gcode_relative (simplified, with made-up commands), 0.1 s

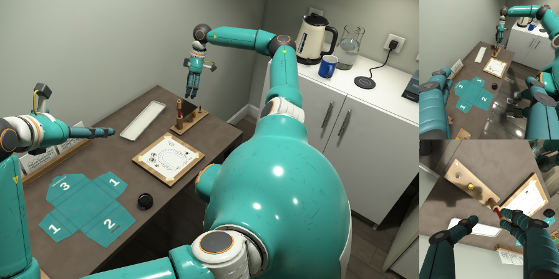R 434 -480 163, 8 33 -94, -49 83 25, 38, tips 0 -28 145, 12 27 147, -12 26 146. L 421 134 500, 13 -80 -59, -99 -15 -3, 126, tips 0 75 145, 12 -74 147, -12 -74 147. Base. Camera -18 533 999, 23 -67 -70, -93 -37 5

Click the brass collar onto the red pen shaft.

T1 G91 G1 X-2.7 Y-6.9 Z-20.2 A-0.2 B-1.5 C1.5 S37.8
